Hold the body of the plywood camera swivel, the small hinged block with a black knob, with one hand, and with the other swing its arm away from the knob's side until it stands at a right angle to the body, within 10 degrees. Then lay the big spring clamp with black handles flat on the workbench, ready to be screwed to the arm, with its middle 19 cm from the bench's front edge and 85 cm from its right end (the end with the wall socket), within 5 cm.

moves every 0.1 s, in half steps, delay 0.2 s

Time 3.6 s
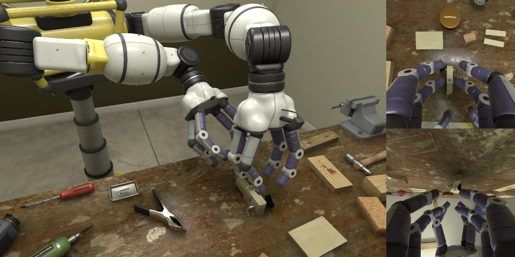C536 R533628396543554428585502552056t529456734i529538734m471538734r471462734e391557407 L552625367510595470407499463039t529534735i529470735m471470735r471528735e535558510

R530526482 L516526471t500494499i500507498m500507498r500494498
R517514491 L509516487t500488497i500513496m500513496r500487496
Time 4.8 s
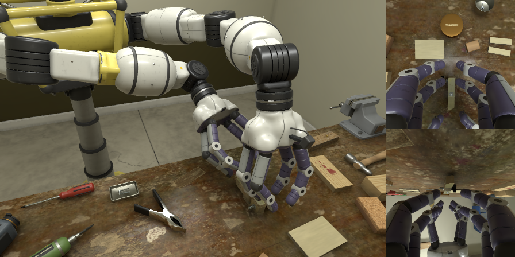C536 R542634393546550427585500553055t529460734i529541735m471540735r471459735e396565413 L557631359513594468407500463030t529528734i529472734m471472734r471528734e529563502

R500514489 L497518500
R502526477 L496536499
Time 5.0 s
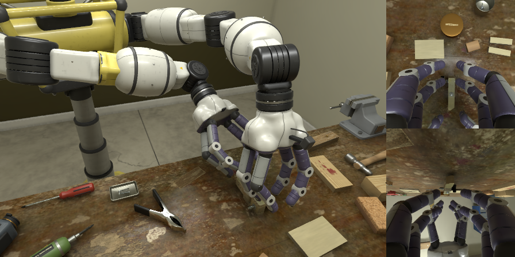C536 R542634393546550427585500553055t529460734i529541735m471540735r471459735e396565413 L557631359513594468407500463030t529528734i529472734m471472734r471528734e529563502

R503534473 L497544497
R502530477e501516496 L497536500
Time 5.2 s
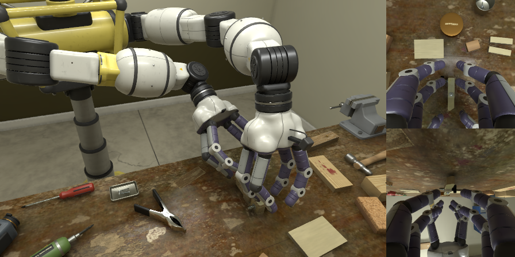C536 R542637391546550427585500553055t529460734i529541735m471540735r471459735e396567412 L556635359513594469407500463030t529528734i529472734m471472734r471528734e529564502

R501526484e501510499 L497528503
R502524489 L499524504
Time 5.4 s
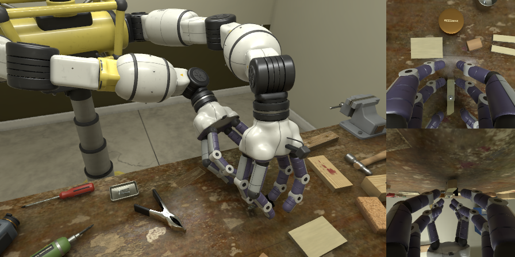C536 R542640388546550427585500553055t529460734i529541735m471540735r471459735e396568412 L556638358513594469407500463030t529528734i529472734m471472734r471528734e530565502

R502522491 L500520503
R503516494 L499512501
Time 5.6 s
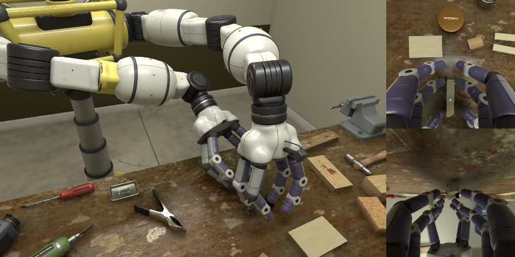C536 R543642387546550427585500553055t529460734i529541735m471540735r471459735e396569412 L556641359513594468407500462030t529528734i529472734m471472734r471528734e530567502

L497504500
hold
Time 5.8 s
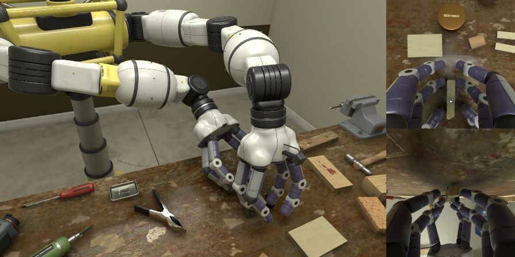C536 R543645386546550427585500553055t529460734i529541735m471540735r471459735e396571411 L556643359513594468407500463030t529528734i529472734m471472734r471528734e531568503

L500502500
R499502499
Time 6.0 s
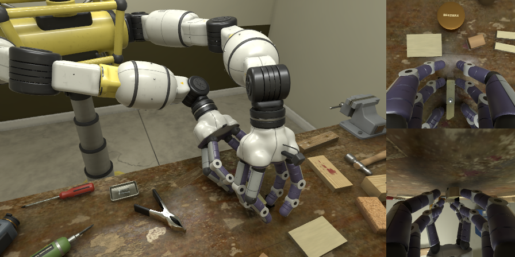C536 R543645386546550427585500553055t529460734i529541735m471540735r471459735e397572412 L555643359513594468407500463030t529528734i529472734m471472734r471528734e531568503

hold
R500500500
